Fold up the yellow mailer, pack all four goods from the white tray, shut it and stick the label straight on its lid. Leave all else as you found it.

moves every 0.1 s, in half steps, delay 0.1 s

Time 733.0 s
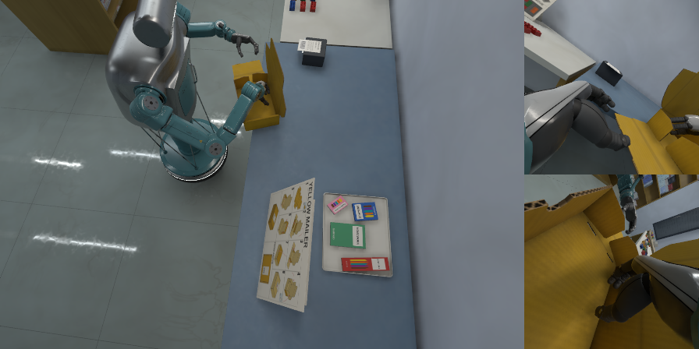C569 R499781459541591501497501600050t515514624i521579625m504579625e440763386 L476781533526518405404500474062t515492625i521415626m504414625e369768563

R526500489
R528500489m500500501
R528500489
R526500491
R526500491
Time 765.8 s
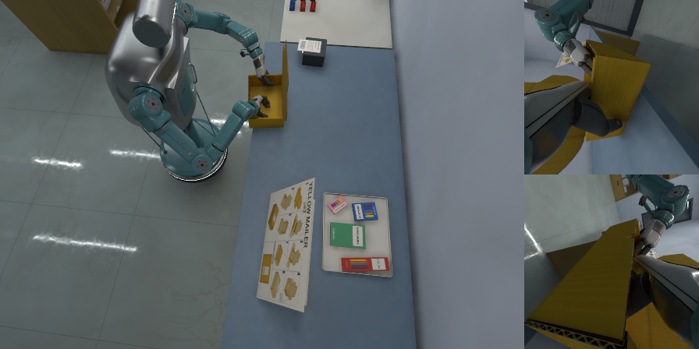C569 R497783442552586502507494600034t514524624i520573625m504573625e426769371 L504780483560580494503505600011t516461624i521436624m504435625e440762566

R508450514500486500500t501508498i500493499m500495499 L500506496506496500500t500501499i501500500m500499500
R502430506500492500500i500495499m500495499 L498504498t500501499i500502500m500502500
R502446502t499489503i501506502m500501501 L500502500502498500500i500504500
Li500504500m500502500
Lt500505501i500501500
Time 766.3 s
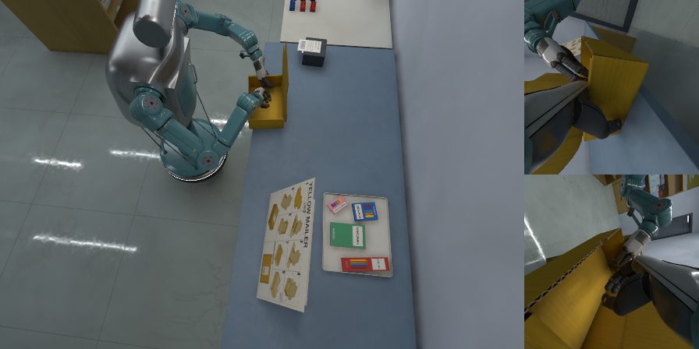C569 R499771444550586506497495600018t516532622i521564624m504567624e435762373 L504780483559580499500501600011t517462622i521436624m504435624e442763564

R500500500 L500500500
R500486500 L500500500500500498500
R500468498498502500500 L498498500502500494500
R505454478496502496500 Lt500503500m500499500
R511452448496502492500
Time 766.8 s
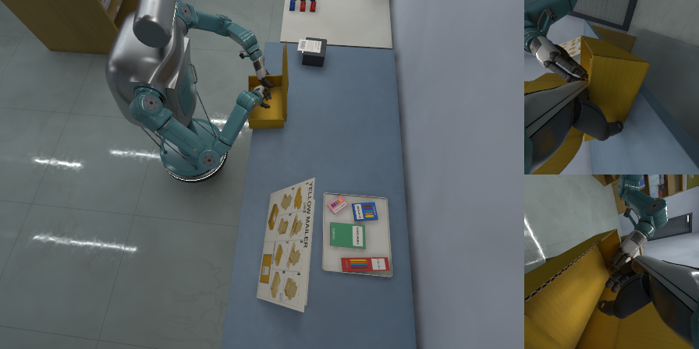C569 R499766444551586505497495600028t515525624i521568625m504568625e437759372 L504780483561579500500500600015t516466623i522437624m504435624e441763564

R516466422496502488500
R518488408496504484500
R516518418496504486500
R510544440496502490500
R505562468498502494500 Lt500501501i500499501
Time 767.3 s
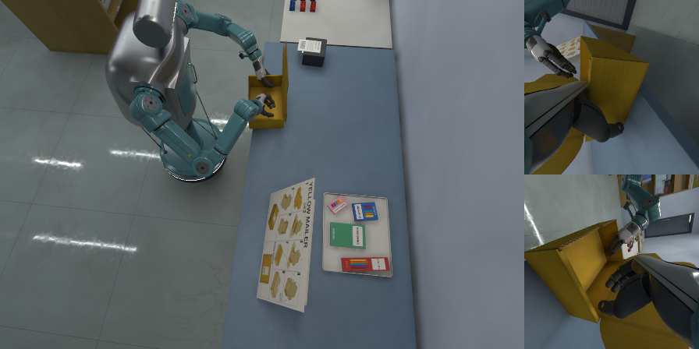C569 R504763424560580501500499600028t515525624i521568625m504568625e429758360 L504780483561579500500500600018t516468623i522437624m504434624e441763564

R504570488 Lt499502501
R502568500 Lt499502501i500499501m500500501
R500562502 Lt499502501i500499501
R498542502 Lt499502500
Li499499500
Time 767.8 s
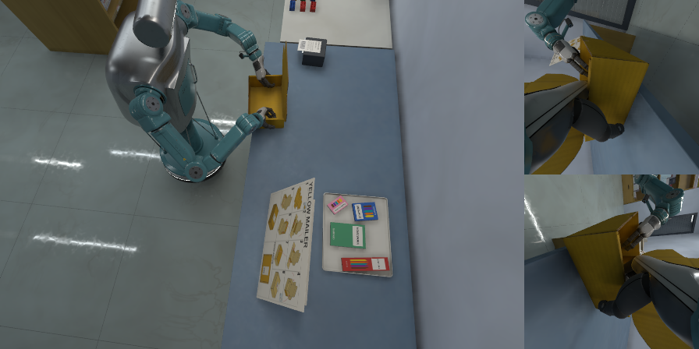C569 R504779421562579500500500600028t515525624i521568625m504568625e422764360 L504780483561579500500500600022t515471624i522435626m504434625e441763564

Lt500501500m500499500
R500500500
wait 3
R498498500
L498500500
hold
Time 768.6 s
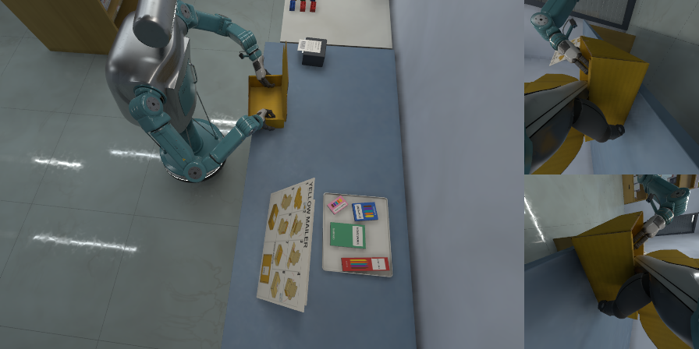C569 R504780421562579500501500600028t515525624i521568625m504568625e422764360 L504780483561579500500500600024t515472624i521434625m504433625e441763564

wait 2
R500502500 L500502500
Re496498506 Le494494500
R500502500e492490508 Le490488498
Re488482508 L500500500e486482498
R500504500e486478508 L500504500e484478498
